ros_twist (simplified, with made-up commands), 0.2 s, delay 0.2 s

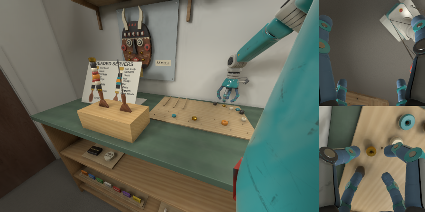R 230 -792 859, 0 1 -100, 5 100 1, 49, tips 0 -31 123, 32 0 123, 0 31 123, -31 0 123. L 454 161 1274, 0 0 -100, 0 -100 0, 126, tips 0 73 123, 73 0 123, 0 -73 123, -73 0 123. Base. Head -49 26. Camera 137 -69 1104, 59 -68 -44, -75 -66 0

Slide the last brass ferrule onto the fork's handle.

right_twist: {linear: {x: 0.000, y: -0.003, z: -0.071}, angular: {x: 0.00, y: 0.00, z: -0.07}}
right_gripper: {position: 0.036}
right_thumb: {thumb_x: 0.000, thumb_y: 0.019, thumb_z: 0.000}
right_index: {index_x: -0.017, index_y: 0.000, index_z: 0.000}
right_middle: {middle_x: 0.000, middle_y: -0.016, middle_z: 0.000}
right_ring: {ring_x: 0.016, ring_y: 0.000, ring_z: 0.000}
left_twist: {linear: {x: 0.000, y: 0.000, z: 0.000}, angular: {x: 0.00, y: 0.00, z: 0.00}}
left_gripper: {position: 0.126}
left_thumb: {thumb_x: 0.000, thumb_y: 0.000, thumb_z: 0.000}
left_index: {index_x: 0.000, index_y: 0.000, index_z: 0.000}
left_middle: {middle_x: 0.000, middle_y: 0.000, middle_z: 0.000}
left_ring: {ring_x: 0.000, ring_y: 0.000, ring_z: 0.000}
cmd_vel: {linear: {x: 0.000, y: 0.000}, angular: {z: 0.00}}
head: {pan: 0.00, tilt: 0.00}
